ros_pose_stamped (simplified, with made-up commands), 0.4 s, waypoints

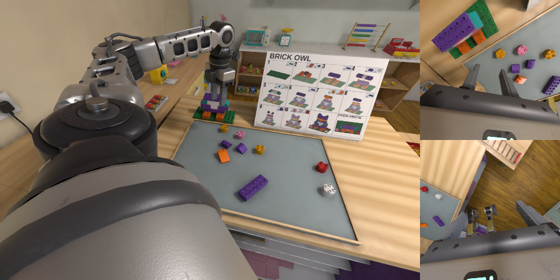R 496 -220 339, 0 0 -100, 0 -100 0, 110. L 386 541 144, 0 1 -100, 4 -100 -1, 44. Base. Head 60 43. Camera 81 72 455, 36 63 -68, 87 -50 0
right_pose: {position: {x: 0.4956, y: -0.2202, z: 0.3394}, orientation: {x: -1.000, y: 0.000, z: 0.000, w: 0.000}}
right_gripper: {position: 0.1100}
left_pose: {position: {x: 0.3861, y: 0.5406, z: 0.1441}, orientation: {x: -1.000, y: -0.020, z: 0.001, w: 0.005}}
left_gripper: {position: 0.0435}
base: {forward: 0.0000, left: 0.0000, turn_left: 0.000}
head: {pan: 1.049, tilt: 0.750}

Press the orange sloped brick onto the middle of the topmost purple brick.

right_pose: {position: {x: 0.4955, y: -0.2202, z: 0.3393}, orientation: {x: -1.000, y: 0.000, z: 0.000, w: 0.000}}
left_pose: {position: {x: 0.3606, y: 0.4853, z: 0.1125}, orientation: {x: -0.951, y: -0.308, z: 0.001, w: -0.001}}
